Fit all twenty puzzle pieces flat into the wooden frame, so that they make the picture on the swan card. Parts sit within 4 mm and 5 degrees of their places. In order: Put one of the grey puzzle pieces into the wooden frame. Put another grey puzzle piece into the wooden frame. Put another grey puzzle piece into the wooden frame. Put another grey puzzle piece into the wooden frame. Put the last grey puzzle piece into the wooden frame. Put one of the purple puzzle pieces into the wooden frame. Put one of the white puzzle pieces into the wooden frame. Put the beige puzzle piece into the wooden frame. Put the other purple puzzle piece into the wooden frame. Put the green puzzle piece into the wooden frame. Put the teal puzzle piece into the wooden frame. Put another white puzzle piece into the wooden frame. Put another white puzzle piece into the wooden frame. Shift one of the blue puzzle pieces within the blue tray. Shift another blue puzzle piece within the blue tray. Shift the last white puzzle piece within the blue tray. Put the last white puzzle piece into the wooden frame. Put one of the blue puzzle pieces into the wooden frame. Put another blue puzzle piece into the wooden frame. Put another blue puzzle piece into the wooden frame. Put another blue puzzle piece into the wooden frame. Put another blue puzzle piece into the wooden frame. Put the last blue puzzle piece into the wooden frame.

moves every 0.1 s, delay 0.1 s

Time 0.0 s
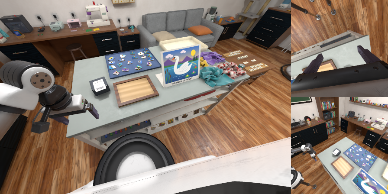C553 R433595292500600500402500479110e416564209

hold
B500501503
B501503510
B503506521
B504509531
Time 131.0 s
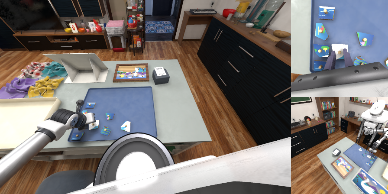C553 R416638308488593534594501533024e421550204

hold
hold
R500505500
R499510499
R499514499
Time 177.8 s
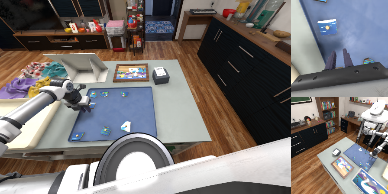C553 R404636318499600500600501509023e409556231

R487502439
R489503446500500499505
R491505457
R494507471499499500497e510506477
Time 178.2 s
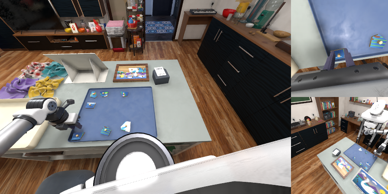C553 R400637294500600501600500509028e417555209

R497507485e505505487
R498504494
hold
R500500500
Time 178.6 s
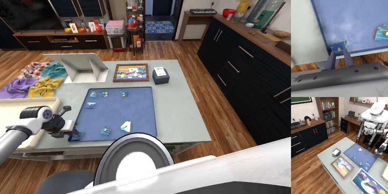C553 R399639290500600500600500509025e418556206

hold
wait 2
R500506500
R499511499
R499515499
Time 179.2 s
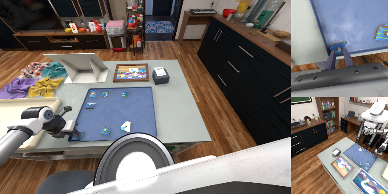C553 R399642290500600500600500509025e418557206

R500516499
R500513500
R500509500500500500475
hold
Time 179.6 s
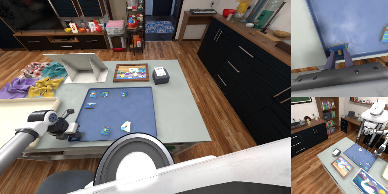C553 R399647290500600500600500509025e417560207

R500501500
hold
hold
hold
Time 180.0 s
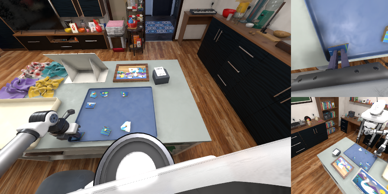C553 R399648290500600500600500509010e417560207

R500499500
R500491500
R502481503
R508476517
R515476533
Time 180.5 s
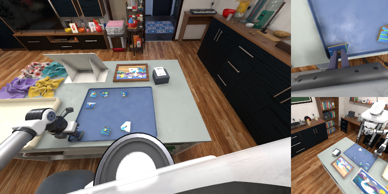C553 R399642291500600500600500509010e418558207

R521484546
R525493554
R527498558
R527500559
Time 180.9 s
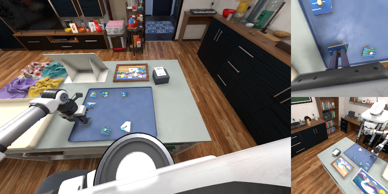C553 R410636315500600499600500509010e410555229

R527500558
R527500558
R527500558
R527501558
